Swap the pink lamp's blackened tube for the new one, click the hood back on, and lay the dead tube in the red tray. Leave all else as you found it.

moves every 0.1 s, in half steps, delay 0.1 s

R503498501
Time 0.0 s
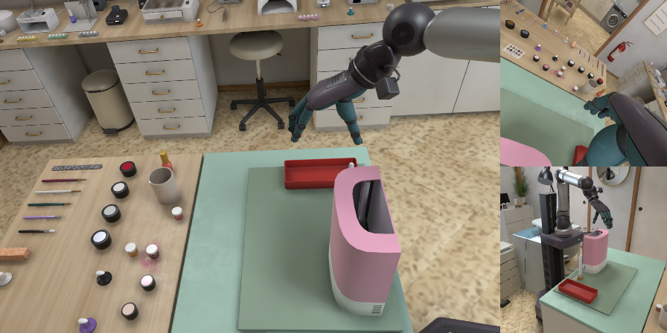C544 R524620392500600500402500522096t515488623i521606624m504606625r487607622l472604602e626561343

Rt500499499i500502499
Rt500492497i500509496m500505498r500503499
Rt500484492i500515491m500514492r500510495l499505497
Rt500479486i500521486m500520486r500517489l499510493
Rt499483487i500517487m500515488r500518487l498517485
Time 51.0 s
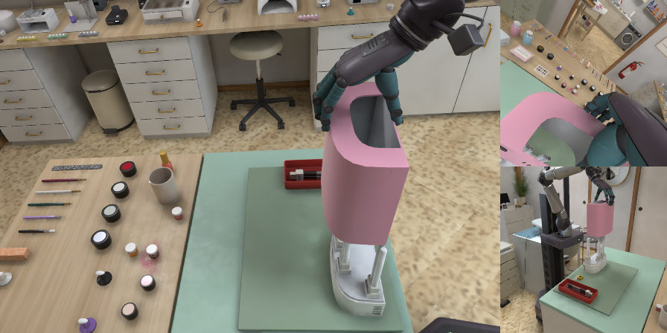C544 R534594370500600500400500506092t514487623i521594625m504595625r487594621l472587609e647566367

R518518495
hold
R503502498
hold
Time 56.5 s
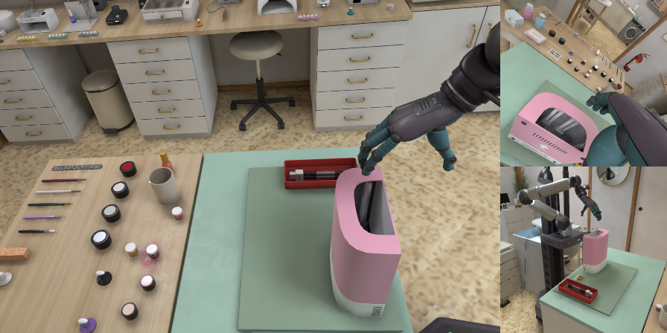C544 R555619368502600499400502507096t515480619i521613620m504614621r487615618l472610598e659595402

hold
hold
hold
hold
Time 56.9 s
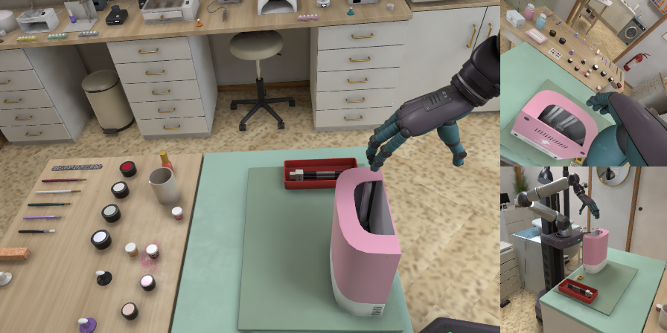C544 R558617368503600499400503507096t515480619i521613620m504614621r487615618l472610598e659597404

hold
R501500497
hold
hold
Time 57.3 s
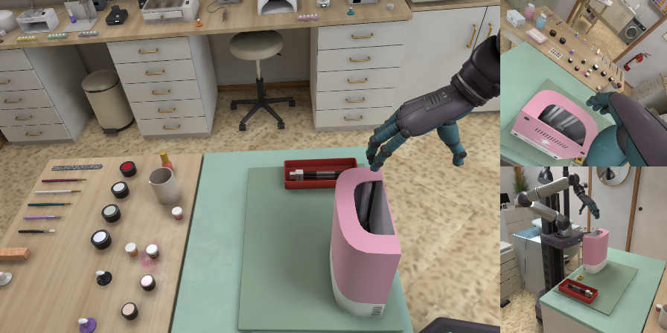C544 R558617368503600499400503506096t515480619i521613620m504614621r487615618l472610598e659597404

R499500498
hold
hold
hold
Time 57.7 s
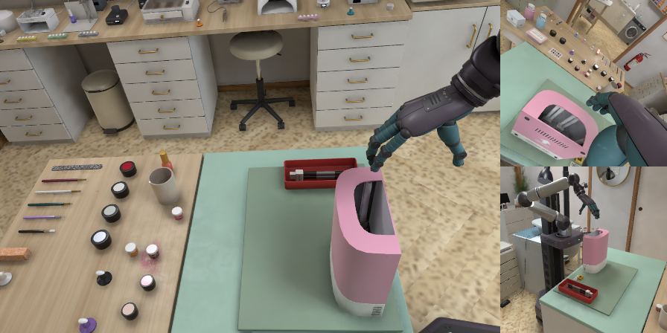C544 R558617367503600499400503506096t515480619i521613620m504614621r487615618l472610598e659597404

done
